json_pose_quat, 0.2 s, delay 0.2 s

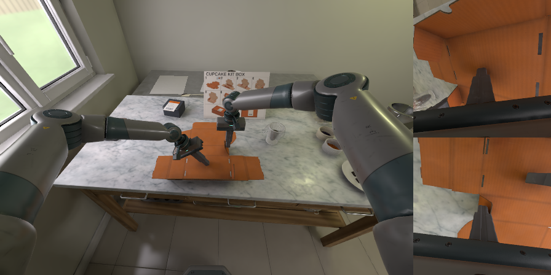R 698 -107 961, 0 -1 -100, 2 100 -1, 0. L 612 6 917, 1 -57 -82, 1 82 -57, 0. Base. Camera 137 1 1570, 71 1 -70, 1 -100 0
{"right": {"position": [0.698, -0.107, 0.961], "rotation": [0.002, -0.008, -1.000, 0.005], "gripper": 0.000}, "left": {"position": [0.612, 0.006, 0.917], "rotation": [0.005, 0.002, 0.954, -0.298], "gripper": 0.000}, "base": [0.000, 0.000, 0.000]}

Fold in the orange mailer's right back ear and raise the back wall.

{"right": {"position": [0.699, -0.079, 0.929], "rotation": [0.002, -0.008, -1.000, 0.004]}, "left": {"position": [0.609, 0.007, 0.907], "rotation": [-0.001, 0.001, 0.956, -0.293], "gripper": 0.001}}
